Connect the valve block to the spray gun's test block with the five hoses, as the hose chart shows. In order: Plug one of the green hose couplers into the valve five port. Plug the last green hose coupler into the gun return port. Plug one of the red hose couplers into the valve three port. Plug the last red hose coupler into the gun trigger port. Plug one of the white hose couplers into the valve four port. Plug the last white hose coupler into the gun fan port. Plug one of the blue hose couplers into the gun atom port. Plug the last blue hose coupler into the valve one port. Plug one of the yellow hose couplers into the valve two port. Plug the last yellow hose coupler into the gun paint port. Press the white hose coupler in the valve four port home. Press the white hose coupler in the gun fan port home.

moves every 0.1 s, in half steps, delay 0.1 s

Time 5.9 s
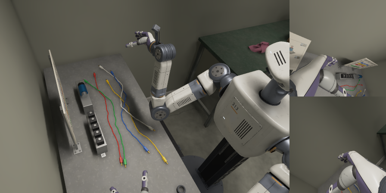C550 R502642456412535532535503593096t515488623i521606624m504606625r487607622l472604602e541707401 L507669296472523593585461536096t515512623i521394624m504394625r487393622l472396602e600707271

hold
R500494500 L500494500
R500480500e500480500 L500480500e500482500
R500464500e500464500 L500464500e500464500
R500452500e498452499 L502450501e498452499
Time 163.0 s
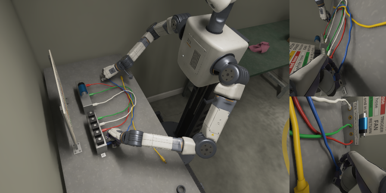C550 R455756504453577544431500428002t518534606i519558607m506544568r490540561l479540555e539693566 L480751371450584477542500409000t518463605i519446607m507455562r490458556l478458550e592708352

R498474499m500500497l500500498
Rm500500497r500501497l500501498
hold
hold
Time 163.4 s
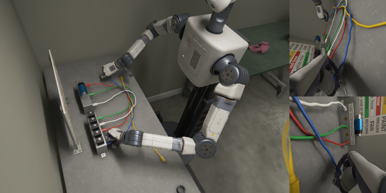C550 R455752504453577544431500428002t518534606i519558607m506544564r490541558l479541552e538691567 L480751371450584477542500409000t518463605i519446607m507455562r490458556l478458550e592708352

R494486491498494496500m500501499r499501499l500501499
R490470482492486490500
R489462472489480484500t501509495i501491495m500501499r499501499
R492468467487476478500t501510495i501490495r500502499
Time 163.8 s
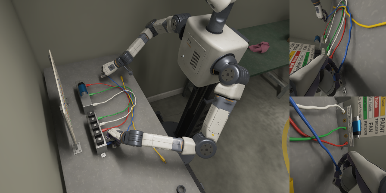C550 R454748502454580539436500424003t518534606i519558607m506545563r490542557l478542551e534686569 L480751371450584477542500409000t518463605i519446607m507455562r490458556l478458550e592708352

R494472464487476476500t501511494i501489494
R496476465485476475500t501513493i502487493
R498480461486474473500t501515492i503486492
R498484461489474472500t501517490i503484490
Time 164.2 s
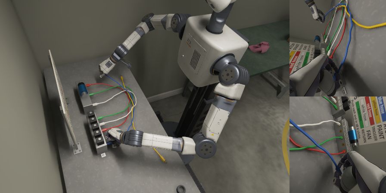C550 R454742493465591522452503412003t518534606i519557608m506545563r490543556l478542551e526677569 L480751371450584477542500409000t518463605i519446607m507455562r490458556l478458550e592708352

R499488460491474473500t501518489i503483488
R501490456492472474500t501517491i503484490
R501492452495470478500t501514492i502486491
R501492449496468479500t501512493i502487492
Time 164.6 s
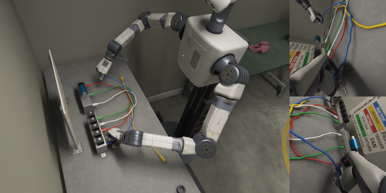C550 R454740484478597512471505404002t518534606i519558608m506545563r490543556l478542551e519677564 L480751371450584477542500409000t518463605i519446607m507455562r490458556l478458550e592708352

R503496445499466483500t501509495i502490494m500501499
R502498443501464491500t500508496i500491495
R504502444503464499500t501510495i500489494
R501502444504464505500
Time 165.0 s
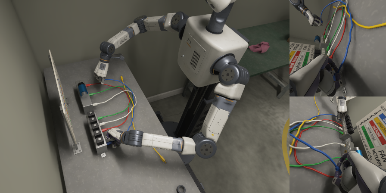C550 R455740473483598508494507400003t518534606i519558608m506546562r490543556l478542551e513681555 L480751371450584477542500409000t518463605i519446607m507455562r490458556l478458550e592708352

R502504447503466511500m500499501
R500508451501468514500
R499510452499468521500t501513493i500487492
R498512454497470524500
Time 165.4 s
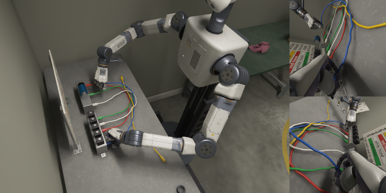C550 R455741463473596504517509402002t518534606i522557608m506545563r490543556l478542551e509685548 L480751371450584477542500409000t518463605i519446607m507455562r490458556l478458550e592708352

R497514458494472525500t502514492i501486491
R494516459494474525500
R491520462492474525500t501515492i503485491
R491522462492476525500
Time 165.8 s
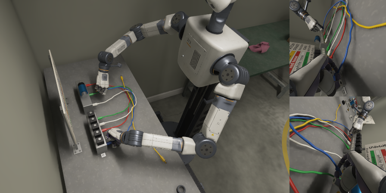C550 R454743453456590494535510407002t519534606i518557607m506545563r490543556l478542551e509688544 L480751371450584477542500409000t518463605i519446607m507455562r490458556l478458550e592708352

R486526468491486523500t501516491i503484490
R483528471492494521500t501517490i503483489
R480526479492498516500t501513493i502487492m500500499
R483522485495498511500t500509495i501490494
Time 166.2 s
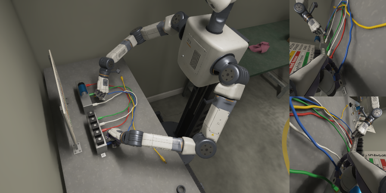C550 R450748446444581484542511410002t519534606i519557608m506545563r490543556l478542551e511693540 L480751371450584477542500409000t518463605i519446607m507455562r490458556l478458550e592708352

R488514493t500507497i501492496
R495506497499500502500
hold
Rt500510495i502490495
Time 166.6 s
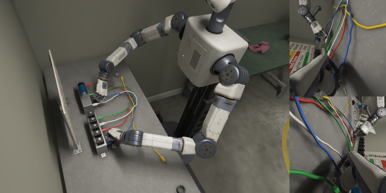C550 R449750445441579482542511410003t519533606i518557608m506545562r490543556l478542551e511694539 L480751371450584477542500409000t518463605i519446607m507455562r490458556l478458550e592708352

hold
R497500498502498497500
R494500494503492490500
R492500490503490490500
